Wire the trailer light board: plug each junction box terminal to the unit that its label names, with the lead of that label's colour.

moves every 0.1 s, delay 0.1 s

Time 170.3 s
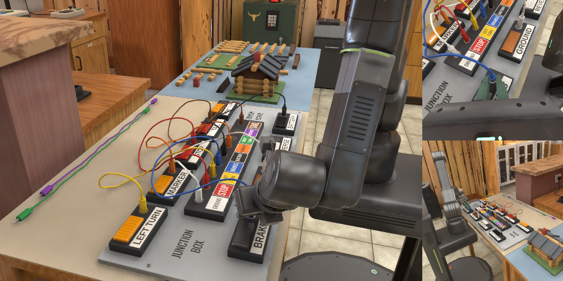C527 R520620405485576563597500523014e559492392

hold
R501498500500500500510
R501498500500500500508
hold
hold
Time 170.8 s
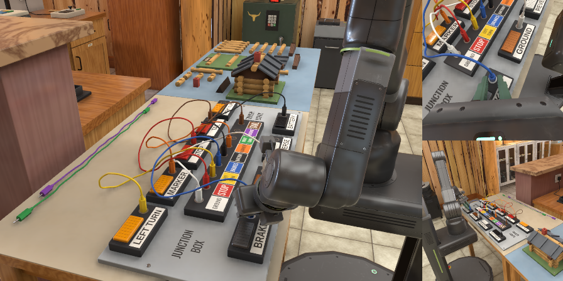C527 R520619404485576563597500523022e559492392

R501495498
R502488494
R502479491
R502470490
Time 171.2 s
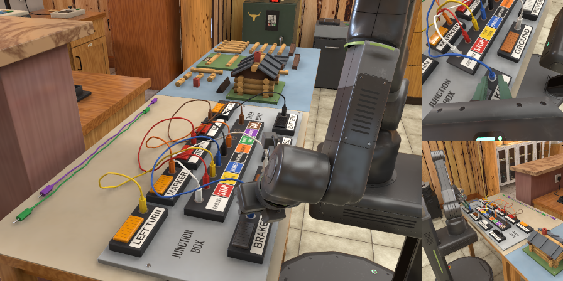C527 R521614402485577563597500523022e562489395

R497463493499500500500
R486460498497500501500
R471465505493501503500
R455476512487503505500
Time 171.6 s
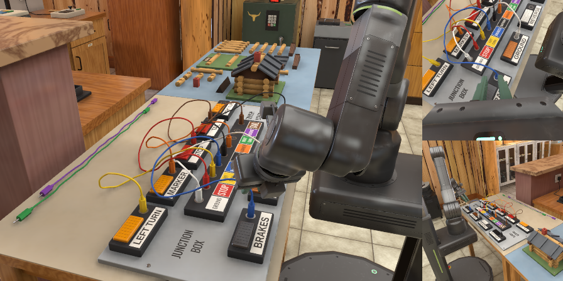C527 R515598400484580558597503522022e566481407

R445486516482504507500
R442491518478504508500
R442494518476504508500
R442496518475504507500
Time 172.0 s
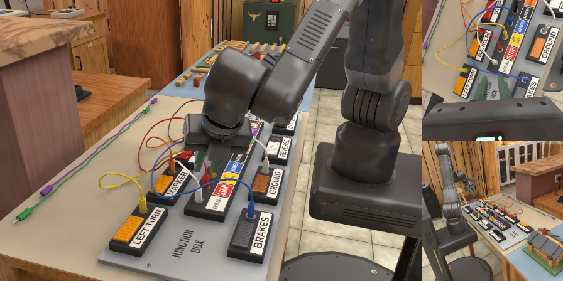C527 R490594407479592532598518512022e561477422

R443497518475505506500
R443498518475506505500
R442500518475505504500
R442500518475505503500
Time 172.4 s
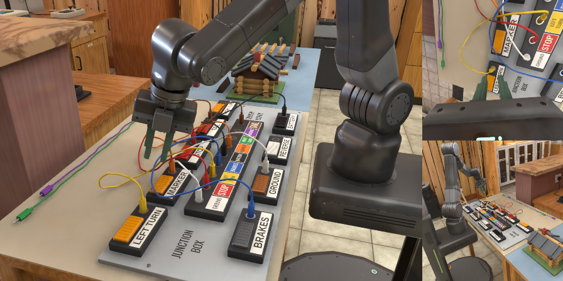C527 R465593414474597498597526496022e550479431

R443501518475506502500
R444503518475505501500
R444505517474505500500
R444507516474505499500
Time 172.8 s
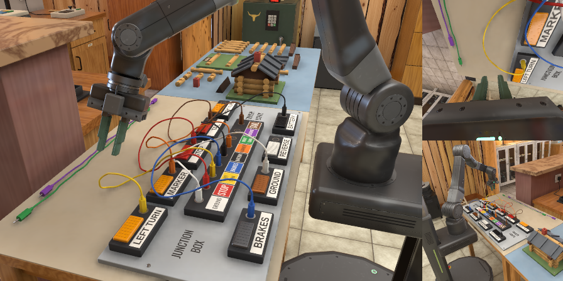C527 R439594421472589464595521479022e532488440

R445510514475504498500
R447514513475503497500
R450520511477503497500
R455527509481502497500
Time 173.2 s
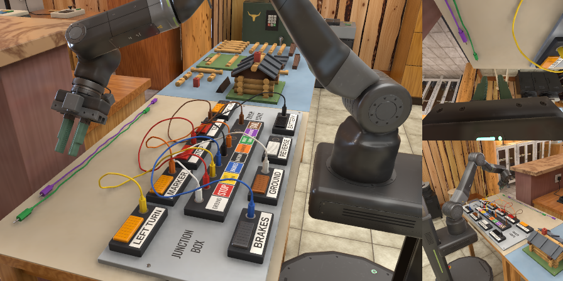C527 R418599427473575439595509469022e515502449

R464531504487501498500
R475533500493501499500
R485530497497500499500
R493525496499500500500
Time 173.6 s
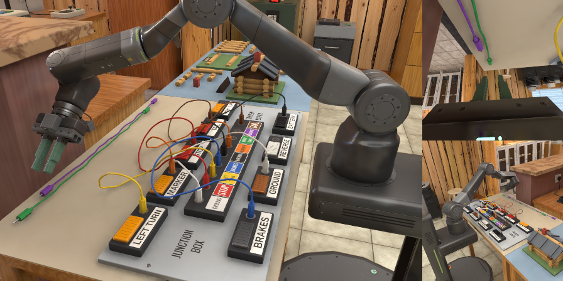C527 R403613428475564428594500467022e498523456

R498517497
hold
R501501500
hold
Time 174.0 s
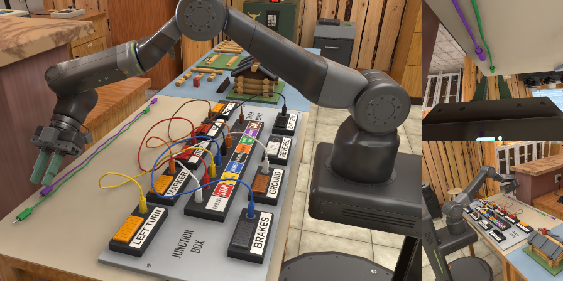C527 R402619427474564428594501467022e495530456

hold
R497502490
R494507481
R492511476500499500500
R491512476500499500500
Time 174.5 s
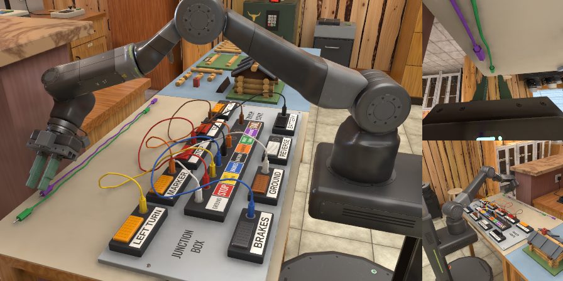C527 R400621422475564428595500467022e493534452

R493514479
R495514485500500500500
R498512492
R499509496
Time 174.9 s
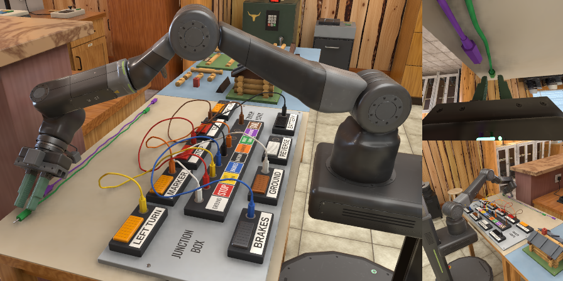C527 R397628414476564427595500468022e491540448

R500504499
hold
R501500501500500500479
hold
hold
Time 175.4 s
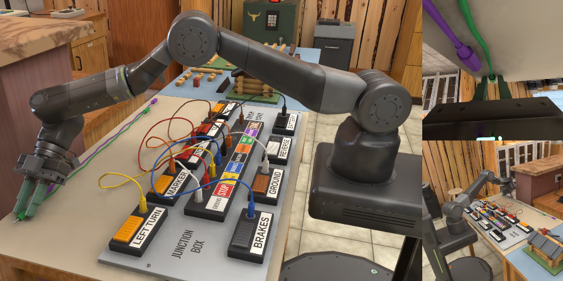C527 R396629413476564427595500468022e490541448

hold
hold
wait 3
R503491502
R505480504
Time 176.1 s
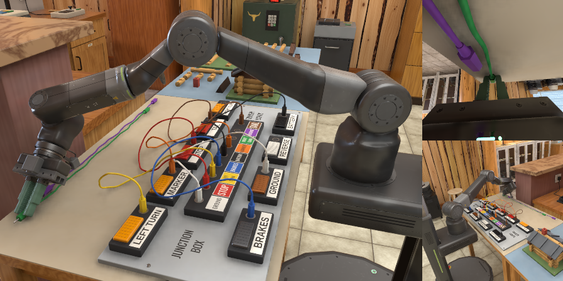C527 R396629413476564427595500468014e490541448

R508468508502500500500
R514463512504500500500
R522459517507500500500
R529458521511499499500
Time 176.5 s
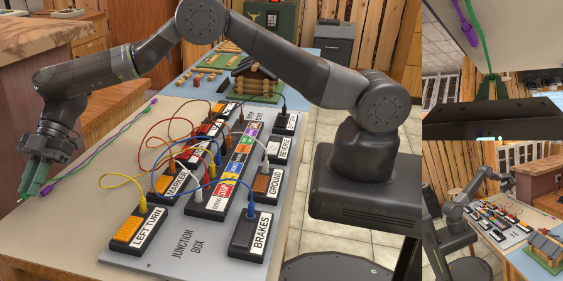C527 R402614419475568431595502468014e497525449

R536460524515499499500
R541464526518499499500
R545469528520498498500
R548474529520498497500
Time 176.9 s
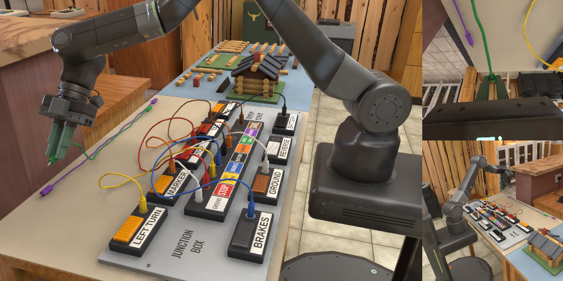C527 R416600428476581447595508470014e509508448

R549479531521498497500
R551483532521498497500
R553486533521498497500
R553488534522497496500
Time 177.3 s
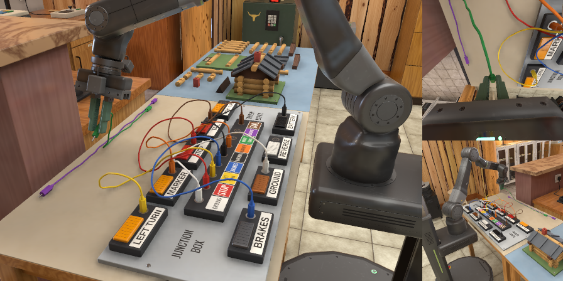C527 R438591442481594473596513476014e527491447

R553491534522497496500
R554493533522498495500
R555495534522498495500
R554496534522497495500
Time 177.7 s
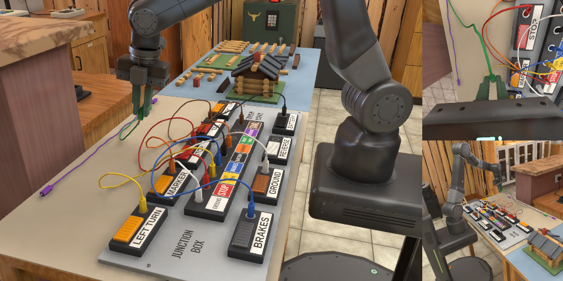C527 R463587459487599508598514485014e547478446

R554498534522497494500
R554500534522498493500
R554504534522498493500
R554508534521498493500
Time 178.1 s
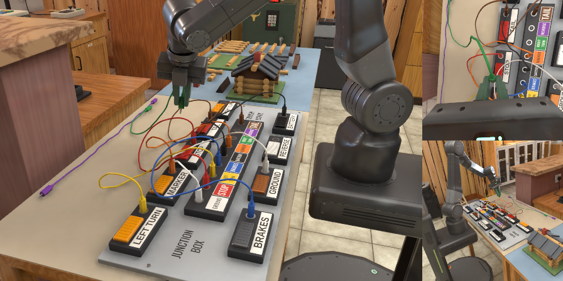C527 R486588474495592539599509493014e559474446

R552514532520498493500
R549520531518499493500
R543528528514499495500
R536534524509500497500
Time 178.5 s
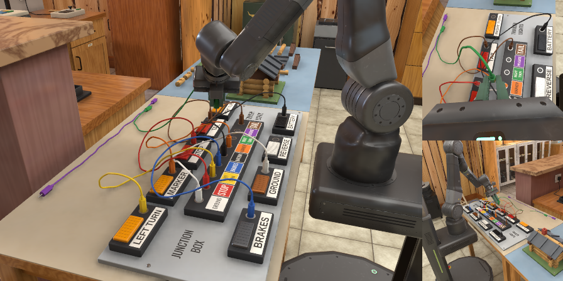C527 R505594486501580560600502496014e559474446

R526536517504500498500
R516535511
R509530505
R505524502
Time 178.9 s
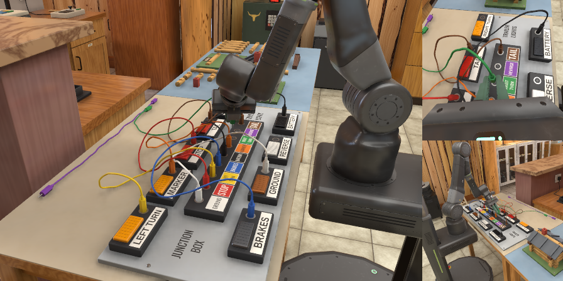C527 R515611493502576564600500496014e542481450

R502516500
R500510500
R500507500
R501507500
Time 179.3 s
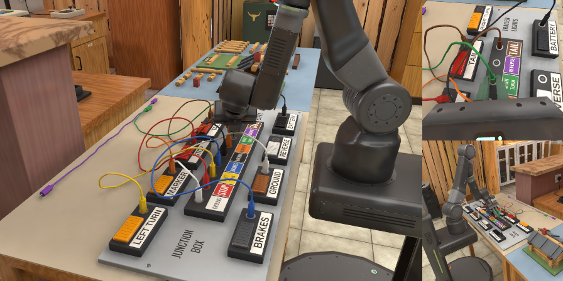C527 R515617493502577564600500496014e537484451

R501504500
hold
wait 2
R501505499
R501509499
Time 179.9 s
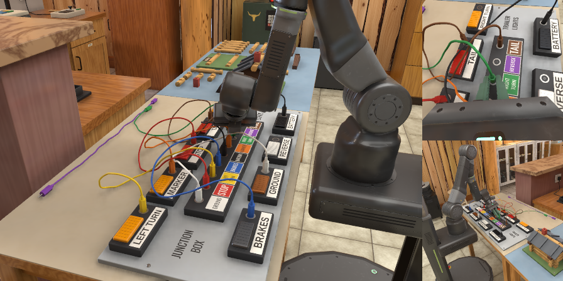C527 R515618493502576564600501496014e534486451

R501510500
R501510500
R501509500
R501506500
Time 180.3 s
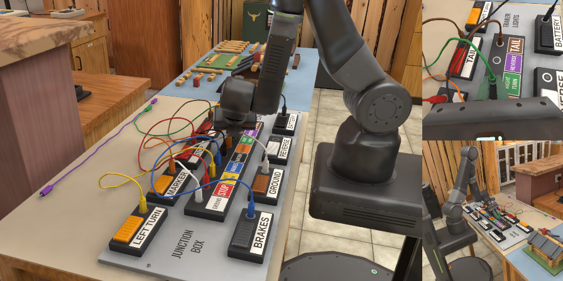C527 R515620493502576565600501496014e531488452

R501503500
R501499499
hold
R501498499
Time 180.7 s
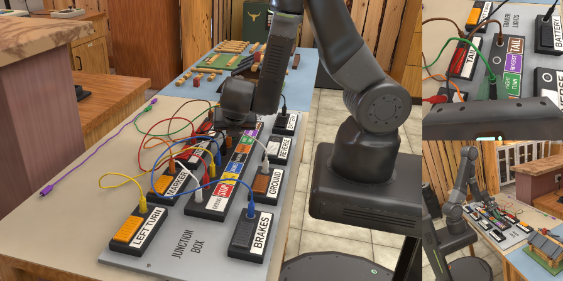C527 R515620493502576564600500496014e532487452

hold
hold
R501498499500500500510
R501498499500500500508
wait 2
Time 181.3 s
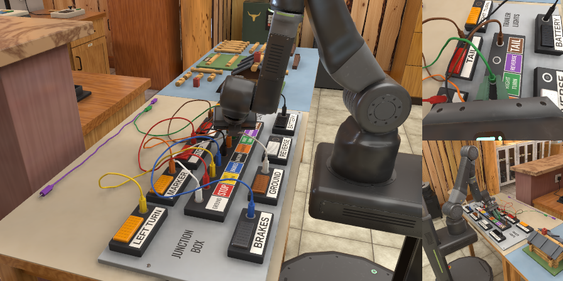C527 R515620493502577564600500496024e532487452

hold
hold
R500495498
R500487493
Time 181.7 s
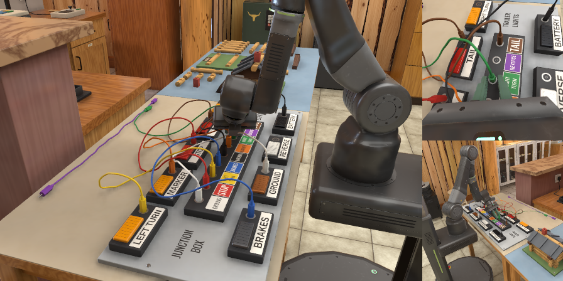C527 R515620493502577564600500496022e532487452

R500477489
R500467488
R495460494501497497500
R485457505501493493500
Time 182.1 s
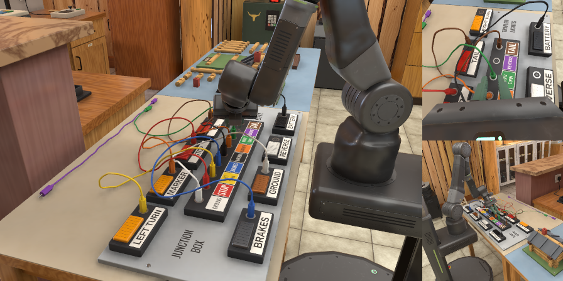C527 R514606489502576564600499498022e548478446

R476464515500487487500
R471477521500481481500
R469488522500477477500
R470493522500476476500
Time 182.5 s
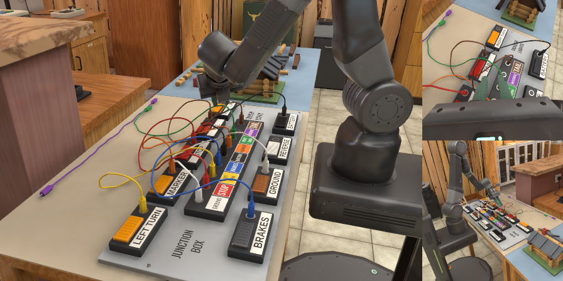C527 R502595496505576565593474524022e551477449

R472495522500476476500
R472496522500476476500
R471497522499476476500
R471498523499477476500
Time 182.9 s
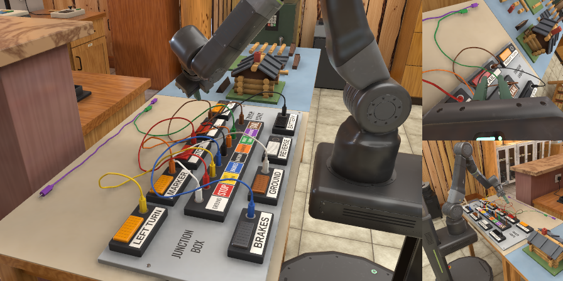C527 R489593506509574567564444553022e542481453

R472498523499477476500
R472499522498477476500
R472499522498477476500
R472500522498477475500
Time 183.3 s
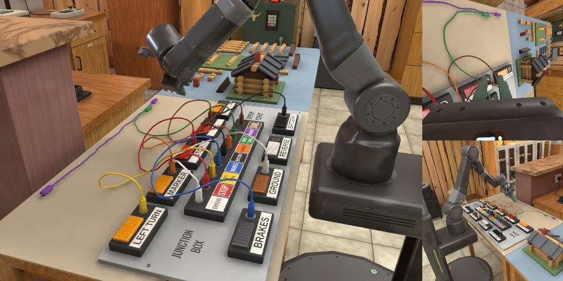C527 R476593516512572569519430569022e532488458

R473500522497477475500
R473501523497478475500
R473502523497478475500
R473504522496478475500
